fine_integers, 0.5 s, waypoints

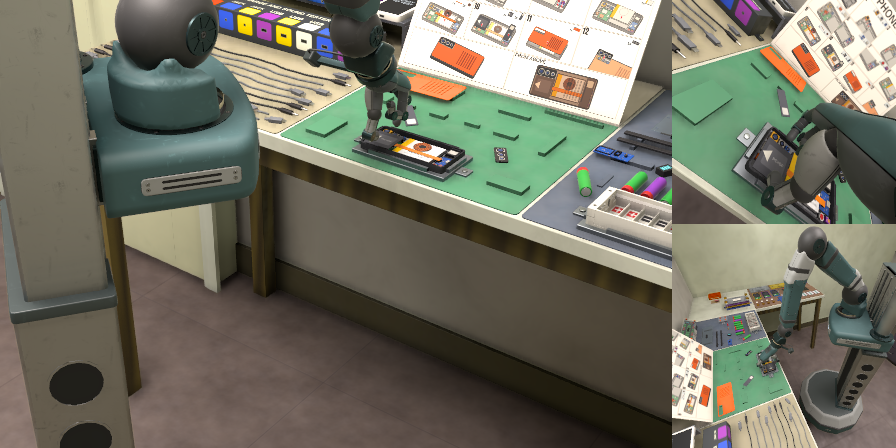R 437 288 27, -2 -2 -100, 81 59 -3, 33, tips 15 14 108, 16 78 108, 6 45 65. Base. Camera -99 -1131 767, 26 82 -51, 95 -30 0
43684,28764,2730,-14218,-27938,423,3262,1541,1386,10844,1640,7841,10801,643,4454,6495,0,0,0

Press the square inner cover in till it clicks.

47051,30864,5073,-15126,-28083,-3008,4721,1535,370,12448,1545,8922,12570,643,4383,7404,-4,0,-1
